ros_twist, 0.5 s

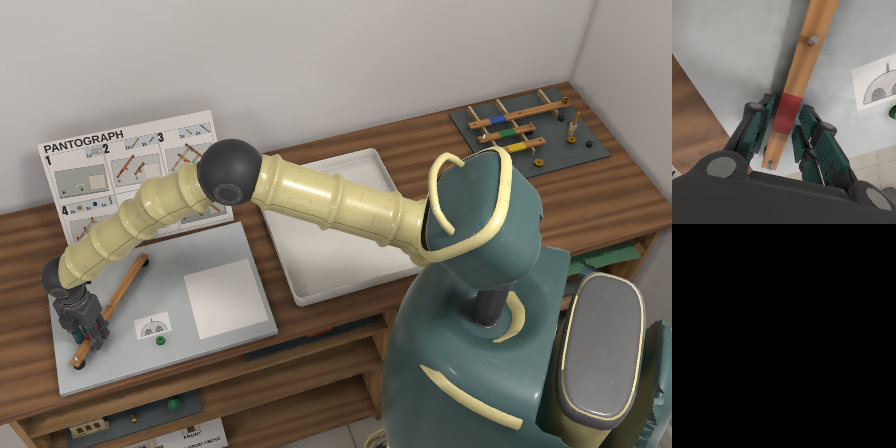R 875 65 44, 0 0 -100, -100 -2 0, 35. Base. Camera 68 665 1497, 21 -59 -78, -94 -35 1

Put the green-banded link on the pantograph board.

twist: {linear: {x: -0.003, y: -0.003, z: 0.036}, angular: {x: 0.00, y: 0.00, z: 0.00}}
gripper: {position: 0.048}
cmd_vel: {linear: {x: 0.000, y: 0.000}, angular: {z: 0.000}}
